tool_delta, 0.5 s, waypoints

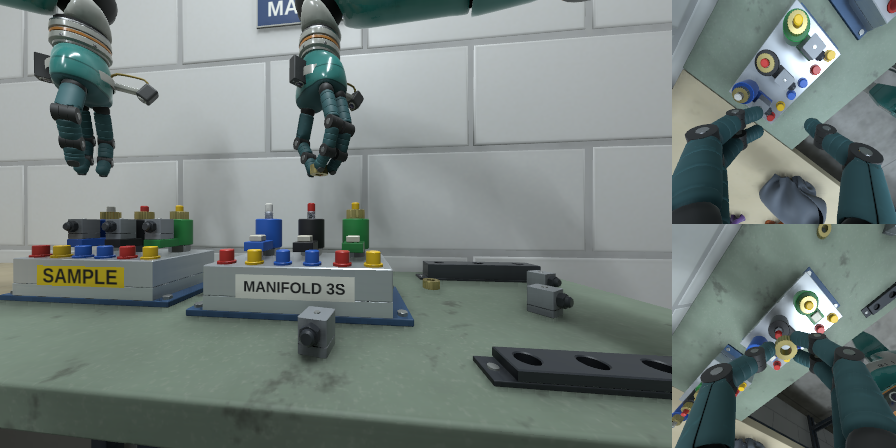R -24 -87 324, 0 100 -1, 66 0 -75, 16, tips 0 -17 145, 12 15 146, -12 17 146. L -357 -90 318, 0 100 1, 55 1 -83, 45, tips 0 31 145, 12 -31 147, -12 -31 146. Base. Head 6 0. Camera 104, 0 0 100, 100 0 0

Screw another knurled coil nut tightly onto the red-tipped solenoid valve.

R493490533502501487485t500511496i500491497m500491497 L500500500500500500501t500501500i500500500m500500500 B500500500 E500500
